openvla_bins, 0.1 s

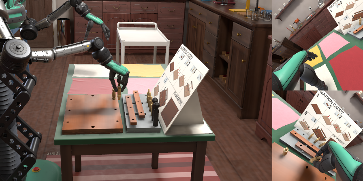R -71 -7 1563, -3 94 34, 99 -1 12, 3, tips 15 33 124, 16 58 125, 7 45 63, -10 43 56, -22 42 51. L -211 -280 1959, -2 94 34, -99 2 -12, 96, tips 15 12 123, 21 -106 124, 4 -106 125, -13 -107 122, -28 -104 102. Base. Camera 1406, 3 -94 -34

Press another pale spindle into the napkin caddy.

125 132 127 128 128 128 0 128 128 128 128 128 128 128 128 128 128 128 128 128 128 128 128 128 128 128 128 128 255 128 128 128 128 128 128 128 128 128 128 128 128 128 128 128 128 128 128
